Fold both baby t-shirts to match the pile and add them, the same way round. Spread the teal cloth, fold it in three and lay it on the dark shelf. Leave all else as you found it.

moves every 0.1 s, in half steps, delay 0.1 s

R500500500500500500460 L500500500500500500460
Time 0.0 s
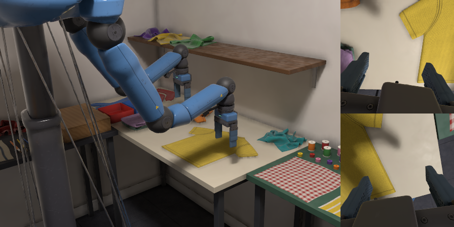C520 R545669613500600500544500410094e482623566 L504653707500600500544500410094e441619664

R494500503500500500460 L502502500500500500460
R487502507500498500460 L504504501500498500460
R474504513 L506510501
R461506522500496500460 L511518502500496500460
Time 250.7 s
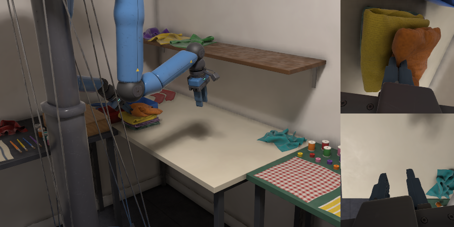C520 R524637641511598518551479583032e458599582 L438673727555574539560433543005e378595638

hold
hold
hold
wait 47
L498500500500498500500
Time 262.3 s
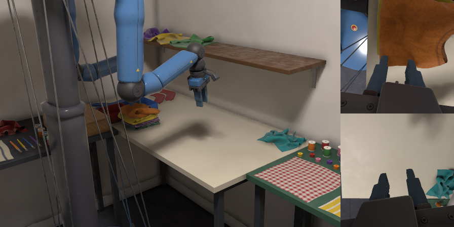C520 R524637641511598518551479583032e458599582 L445661719504600503581495558032e385600660

L503532493495500505500
L503534495497500505500
L505532495
L503530495
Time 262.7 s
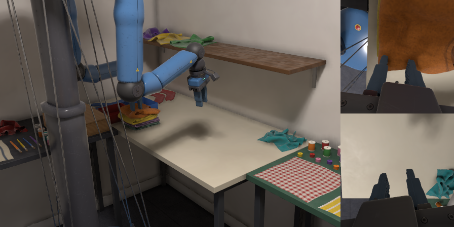C520 R524637641511598518551479583032e458599582 L446668717500600500581500558032e387600663

L501530496
L499530494
L499528494
L497526494
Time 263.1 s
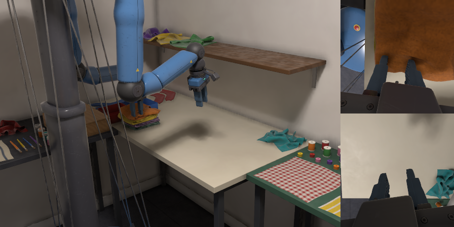C520 R524637641511598518551479583032e458599582 L446675716500600500581500558032e388600664

L497524496
L497518496
L500512498
L498508498498500500497
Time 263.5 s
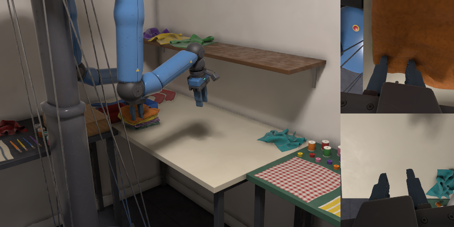C520 R524637641511598518551479583032e458599582 L446679715500600500581499558032e388600664

L498504498498500500509
hold
hold
hold
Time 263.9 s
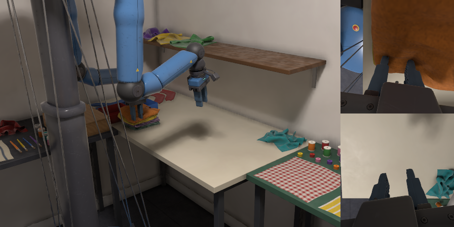C520 R524637641511598518551479583032e458599582 L446679715500600500581500558030e388600664

hold
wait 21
L498494498
L500480498
L500466498
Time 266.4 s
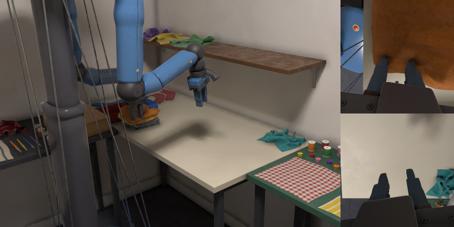C520 R524637641511598518551479583032e458599582 L446678715500600500581500558031e388600664

L500452498
L502448500
L506450497
L513456491502500500500
